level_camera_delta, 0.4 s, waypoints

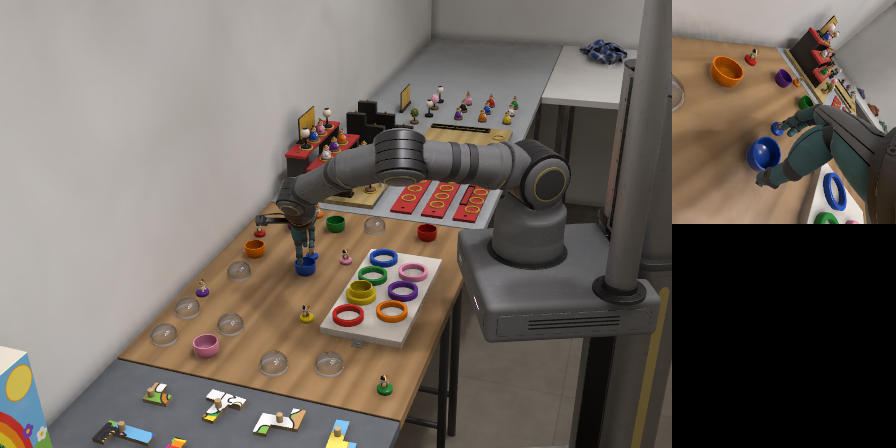R -102 880 1550, 0 100 0, 17 0 99, 66, tips 12 0 105, 18 78 106, 3 78 105. Base. Camera 936, -2 46 89, 100 3 0

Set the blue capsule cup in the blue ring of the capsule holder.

R501521500500500500479t500511500i500489500m500488500 B500500500
